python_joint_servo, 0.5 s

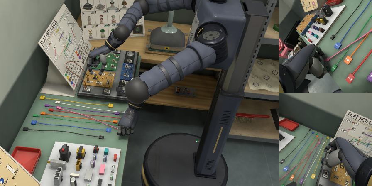R joints 67 17 -83 100 33 -72 93, 542 80 967, 1 34 -94, 100 -2 0, 13, tips 14 27 124, 15 66 126, 6 44 74, -10 41 66, -22 39 60. L joints 72 35 -130 111 -141 88 -15, 380 253 761, 0 0 -100, -41 -91 0, 1, tips 18 -34 106, 18 -57 108, 6 -44 68, -10 -40 60, -21 -40 54. Torso joints 755. Base. Camera 308 1279 1899, 1 -76 -65, -99 -8 7
right.servo_j([1.173, 0.296, -1.450, 1.740, 0.569, -1.256, 1.628])
right.gripper.move(0.013)
right.move_thumb(0.014, 0.027, 0.124)
right.move_index(0.015, 0.066, 0.126)
right.move_middle(0.006, 0.044, 0.074)
right.move_ring(-0.010, 0.041, 0.066)
right.move_little(-0.022, 0.039, 0.060)
left.servo_j([1.250, 0.610, -2.272, 1.931, -2.456, 1.537, -0.256])
left.gripper.move(0.001)
left.move_thumb(0.018, -0.034, 0.106)
left.move_index(0.018, -0.057, 0.108)
left.move_middle(0.006, -0.044, 0.068)
left.move_ring(-0.010, -0.040, 0.060)
left.move_little(-0.021, -0.040, 0.054)
torso.move(0.755)
base.move(0.000, 0.000, 0.000)

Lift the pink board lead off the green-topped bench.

right.move_thumb(0.015, 0.027, 0.124)
left.servo_j([1.406, 0.720, -2.181, 2.184, -2.327, 1.717, -0.182])
left.gripper.move(0.000)
left.move_thumb(0.018, -0.040, 0.104)
left.move_index(0.020, -0.051, 0.105)
left.move_middle(0.006, -0.044, 0.064)
left.move_ring(-0.010, -0.042, 0.056)
left.move_little(-0.021, -0.041, 0.052)
